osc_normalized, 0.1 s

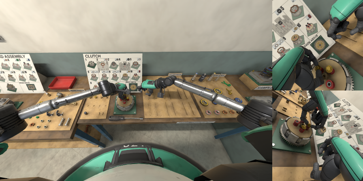R 468 -78 72, 8 16 -98, 46 87 18, 14, tips 17 26 106, 17 68 108, 6 43 74, -10 40 66, -21 39 60. L 453 58 76, -2 -12 -99, -96 29 -2, 5, tips 18 -32 106, 18 -60 108, 6 -44 66, -10 -42 59, -22 -41 53. Base. Head -3 51. Camera 80 -4 595, 62 -3 -78, -5 -100 0

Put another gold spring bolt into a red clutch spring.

[0.000, 0.000, 0.000, 0.000, 0.000, 0.000, 0.70, 0.000, 0.000, 0.000, 0.000, 0.000, 0.000, 0.000, 0.000, 0.000, 0.000, 0.000, 0.000, 0.000, 0.000, 0.000, -0.004, 0.004, -0.002, 0.000, 0.000, 0.000, 0.90, 0.000, 0.013, 0.002, 0.001, -0.011, -0.001, 0.000, 0.000, -0.010, 0.000, 0.001, -0.010, -0.001, 0.000, -0.010, 0.000, 0.000, 0.000, 0.000, 0.000]
